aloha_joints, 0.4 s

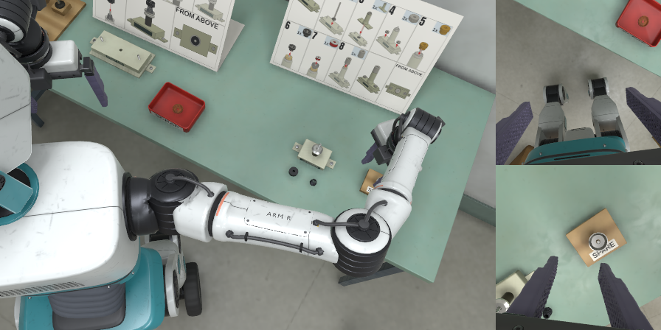R joints 62 119 -84 82 -73 75 -142, 144 -718 84, 0 1 -100, -98 -22 0, 56. L joints 118 7 -81 100 -60 96 -83, 302 -38 285, 0 0 -100, 0 -100 0, 128. Torso joints 329. Base. Camera -147 -298 1044, 34 -10 -94, -14 -99 6
[2.055, 0.120, -1.410, 1.750, -1.055, 1.681, -1.443, 1.00, 1.086, 2.083, -1.461, 1.423, -1.282, 1.303, -2.481, 0.44, 0.329, 0.000, 0.000, 0.000]

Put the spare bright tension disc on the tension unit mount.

[2.055, 0.119, -1.411, 1.750, -1.055, 1.681, -1.443, 1.00, 1.102, 2.030, -1.545, 1.250, -1.243, 1.268, -2.582, 0.44, 0.329, 0.000, 0.000, 0.000]
